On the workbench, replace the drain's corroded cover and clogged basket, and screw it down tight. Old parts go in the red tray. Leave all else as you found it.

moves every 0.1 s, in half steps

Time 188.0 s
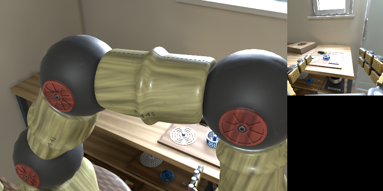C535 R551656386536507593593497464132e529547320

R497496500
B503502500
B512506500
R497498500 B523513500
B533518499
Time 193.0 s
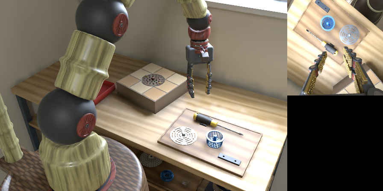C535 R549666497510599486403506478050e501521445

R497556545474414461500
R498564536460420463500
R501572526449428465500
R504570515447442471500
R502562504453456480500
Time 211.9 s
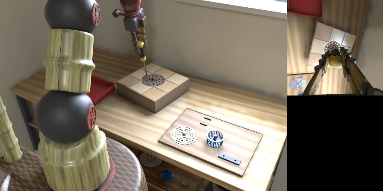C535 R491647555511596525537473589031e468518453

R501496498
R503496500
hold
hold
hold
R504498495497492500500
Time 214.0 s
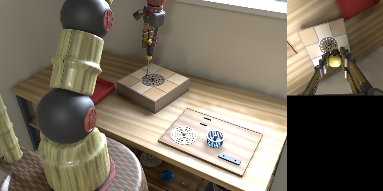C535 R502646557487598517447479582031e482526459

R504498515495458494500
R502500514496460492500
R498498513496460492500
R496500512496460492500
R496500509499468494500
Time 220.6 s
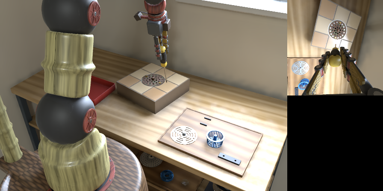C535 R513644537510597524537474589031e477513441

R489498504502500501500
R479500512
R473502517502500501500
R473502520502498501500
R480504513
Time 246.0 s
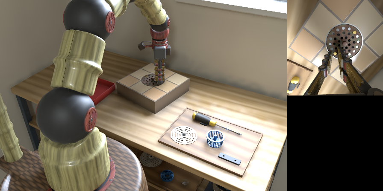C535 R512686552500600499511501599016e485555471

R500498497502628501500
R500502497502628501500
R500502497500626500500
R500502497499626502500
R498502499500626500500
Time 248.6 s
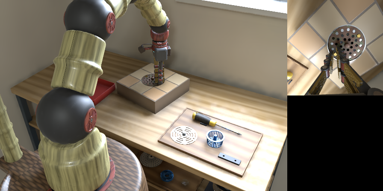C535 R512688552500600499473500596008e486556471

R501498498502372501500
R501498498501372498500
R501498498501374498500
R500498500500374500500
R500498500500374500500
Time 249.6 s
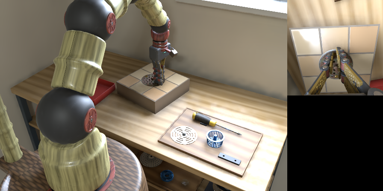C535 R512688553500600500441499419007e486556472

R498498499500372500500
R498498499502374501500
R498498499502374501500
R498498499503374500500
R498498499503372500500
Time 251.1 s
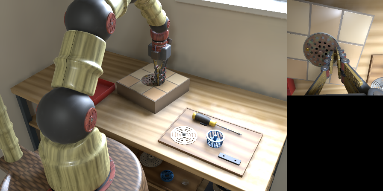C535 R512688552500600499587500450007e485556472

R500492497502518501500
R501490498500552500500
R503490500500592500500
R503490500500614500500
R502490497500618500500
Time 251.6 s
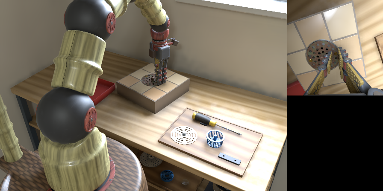C535 R512687553499600500545500411017e486555472

R502490497500618500500
R501494496500618500500
R501496496500618500500
R501496498500618500500
R501496498500618500500
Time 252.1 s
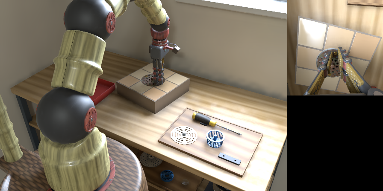C535 R512686553500600500446500416017e485554471

R501498496499618502500
R501498496499618502500
R501496496500618500500
R501494496500618500500
R499496494500618500500
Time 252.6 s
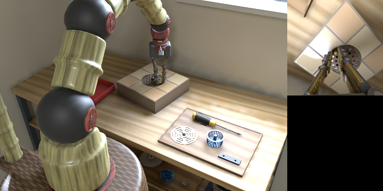C535 R513686553500600500400500494017e486554471

R501496496500618500500
R501496496500618500500
R500496497500618500500
R498496496500618500500
R498496496500618500500
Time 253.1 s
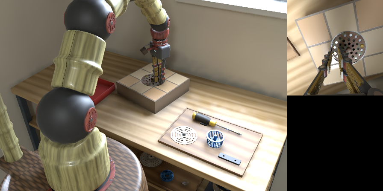C535 R512686552500600499453501588017e485554471

R498496496502618501500
R500496497502618501500
R501498496500618500500
R500500497499618502500
R500502497499618502500
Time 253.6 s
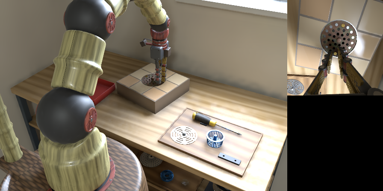C535 R512686552500600499553501585017e485554471

R500500497500618500500
R500500497500618500500
R498500499500618500500
R501502498500610500500
R501500498500572500500
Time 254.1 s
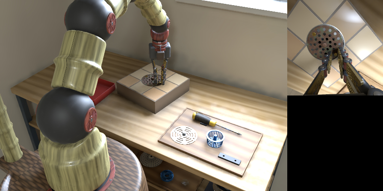C535 R512687553499600499600501499017e486555472

R500498497500530500500
Re498522499
hold
hold
R501498496500496500491
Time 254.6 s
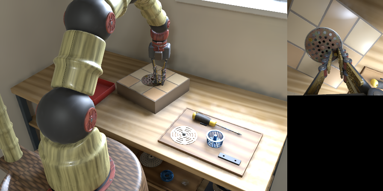C535 R512688553500600499599500486017e485556472

R501498496500492500500
R501498496500490500500
R500498497500482500500
R500498497500448500500
R500496497503408500500
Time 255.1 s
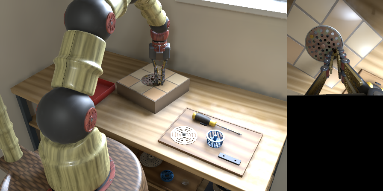C535 R512688552500600499600500505008e485556472

R500496497502386501500
R501496496500382500500
R501496496500382500500
R501496496503382500500
R501496496502382501500
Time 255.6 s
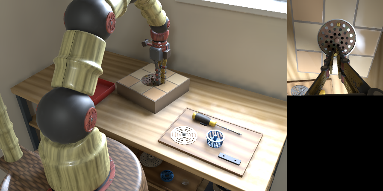C535 R512688552500600500548500588008e485555471

R502496497500382500500
R501496498500382500500
R501496498501382498500
R501496498500382500500
R501496498500382500500
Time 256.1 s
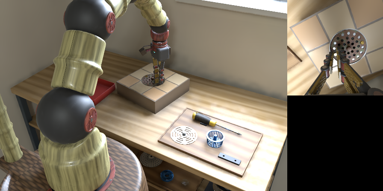C535 R512688552500600500458500591008e486555471

R501498498502382501500
R501498498502382501500
R501498498501382498500
R501498498501382498500
R500498500501382498500
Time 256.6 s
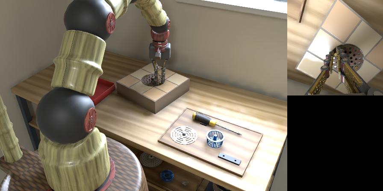C535 R513688552500600500400500509008e486556472

R500498500500382500500
R500498500500382500500
R498498499502382501500
R498498499503382500500
R498496499503382500500
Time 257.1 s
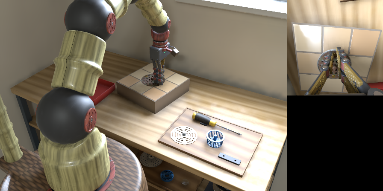C535 R512688553499600500450499413008e486556472

R498496499501380498500
R498498499501380498500
R500498497501382498500
R500498497502382501500
R500498497502382501500
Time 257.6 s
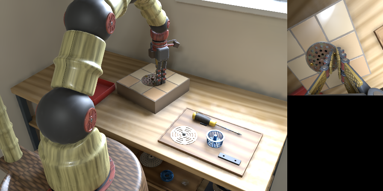C535 R512688553500600499541500409008e486556472

R500498497500390500500
R500498497501428498500
hold
hold
hold
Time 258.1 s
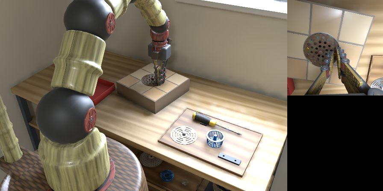C535 R512688552500600499587500451008e485556472

R500496497502504501509
R500494497500508500500
R500494497500510500500
R500492497500518500500
R501490498502556501500
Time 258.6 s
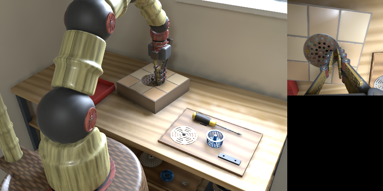C535 R512687553500600499581500441014e485555472

R501488498500598500500
R502488497500622500500
R501490498500628500500
R502492497500628500500
R501496496500626500500
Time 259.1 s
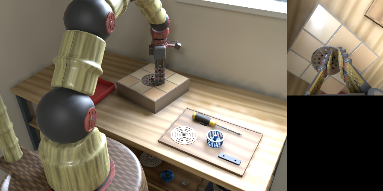C535 R512686553500600500487500401017e485554471

R501498496499626502500
R501496496499628502500
R502496497500628500500
R502496497500626500500
R501496496500626500500
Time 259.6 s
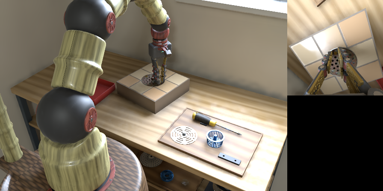C535 R513686553500600500405499468017e486554471

R501496496500628500500
R499496494500628500500
R499496494500626500500
R499496494500626500500
R500496497500628500500
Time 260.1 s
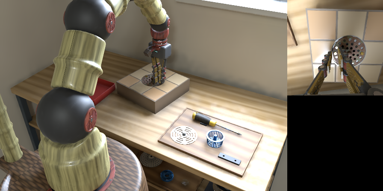C535 R513686552500600500422500563017e485554471

R500496497500628503500
R500496497500626503500
R499496494500626500500
R498496496500628500500
R498498496500628500500
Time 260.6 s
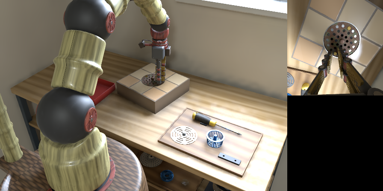C535 R512686552500600500534500594017e485554471

R500500497500626500500
R500502497500626500500
R500502500500628500500
R498502499500628500500
R498502499500618500500
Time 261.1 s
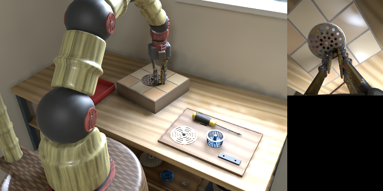C535 R512687552500600499599500510017e485555472

R500498497502576501500
R501496498502532501500
hold
hold
R501498496500494500491
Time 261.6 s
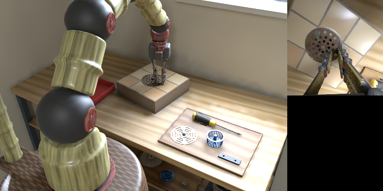C535 R512687553499600500599501487017e486555472

R501498496500492500500
R501498496500490500500
R500496497500482500500
R500496497500444500500
R500496497500402500500
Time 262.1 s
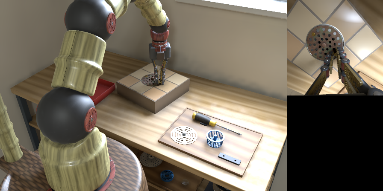C535 R512688552500600499600500507008e486555472

R500496497503378500497
R501496496503374500500
R502496497500374500500
R502496497500374500500
R502496497500372500500
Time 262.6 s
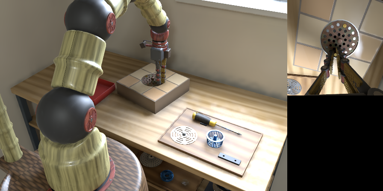C535 R512688552500600499529501596007e486555472

R502496497502372501500
R501496498500372500500
R501496498501374498500
R501496498503374500500
R501496498502372501500
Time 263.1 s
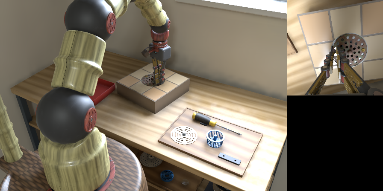C535 R512688552499600500427500568007e486555472

R501496498500372500500
R501496498501372498500
R500496500501374498500
R500496500500374500500
R500496500500372500500
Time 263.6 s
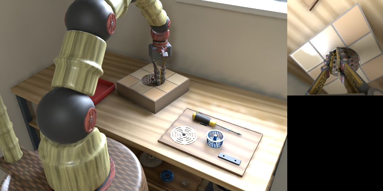C535 R513688552499600499407499463007e486555472

R500496500502372501500
R500496500503374500500
R498496499503374500500
R498496499501372498500
R498496499501372498500
